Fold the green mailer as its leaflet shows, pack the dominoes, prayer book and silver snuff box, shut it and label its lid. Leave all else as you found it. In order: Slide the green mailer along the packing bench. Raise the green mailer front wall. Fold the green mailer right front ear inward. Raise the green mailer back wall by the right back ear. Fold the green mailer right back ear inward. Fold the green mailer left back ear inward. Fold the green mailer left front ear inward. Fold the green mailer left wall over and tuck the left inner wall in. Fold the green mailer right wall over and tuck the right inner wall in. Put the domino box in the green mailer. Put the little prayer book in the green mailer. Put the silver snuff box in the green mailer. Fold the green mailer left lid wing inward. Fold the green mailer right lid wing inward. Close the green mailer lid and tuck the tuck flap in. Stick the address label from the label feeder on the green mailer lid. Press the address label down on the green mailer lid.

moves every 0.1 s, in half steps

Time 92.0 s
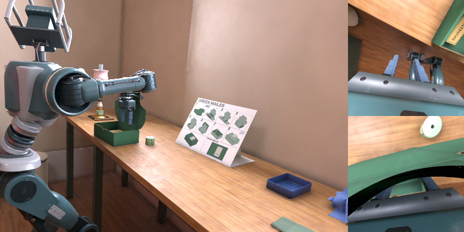C510 R439579605501600501564500423069e472516535 L361573635500600500575500434040e289540636

R565500417503508494500
R566502416503508494500
R566502416502508493500
R566502416502508493500e528494406
R566502416502508493500e524498398
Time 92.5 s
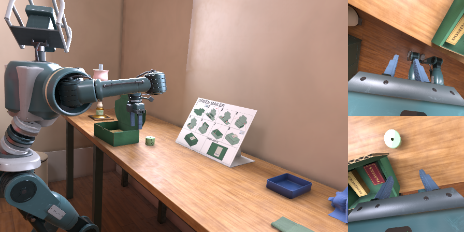C510 R459579581508600504558499418069e483515510 L361573635500600500575500434040e289540636

R565502415503508494500e517504397
R566502416503508494500e510506395
R569502419502506493500
R576502426502506493500
R583500436504508493500
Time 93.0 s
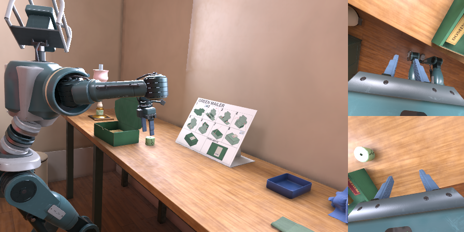C510 R477580559514599507552498415069e485517483 L361573635500600500575500434040e289540636

R588500442504508493500
R593502446502508493500
R595502449502508493500
R597502450502508493500
R595502449504508493500
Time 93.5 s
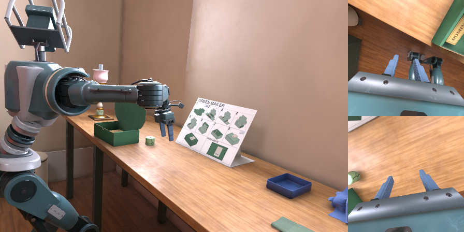C510 R501580545520598508546498411069e482522466 L361573635500600500575500434040e289540636

R595502446504508493500
R593502446504508493500e486504469
R593500443502508493500
R591500442502508493500
R588502439504508493500
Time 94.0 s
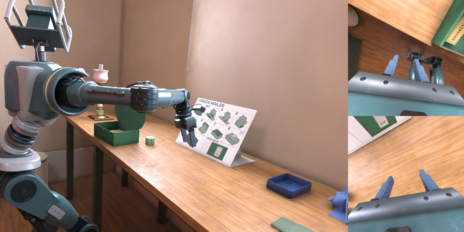C510 R524580531526596510540498408069e478524457 L361573635500600500575500434040e289540636

R588504439504508493500
R588502439503508492500
R588502439503508492500
R588502439504508493500
R578502446503506494500
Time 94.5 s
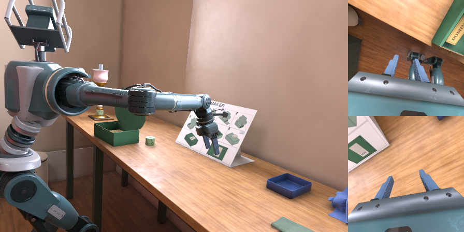C510 R547581515532594511533500406069e477526455 L361573635500600500575500434040e289540636

R561502457501506496500
R537500475501504496500
R516500490
hold
R500500500
hold
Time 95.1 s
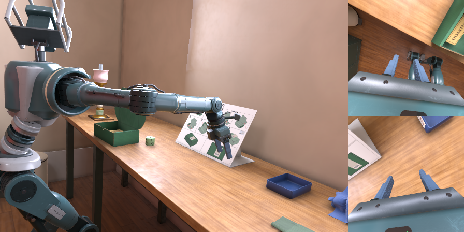C510 R559582507536593511530500405069e478526457 L361573635500600500575500434040e289540636

hold
B500498500
B499496500
B499494500
B498492500
B498489500
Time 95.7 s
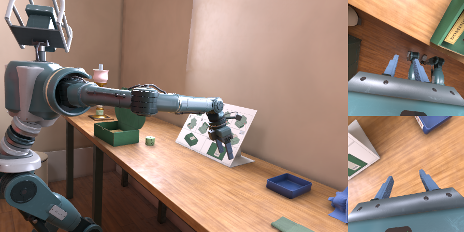C510 R560582505536593511530500405069e480526455 L362573633500600500575500434040e291540634

B498487500
B498485500
B497484500
B497482500
B497480499
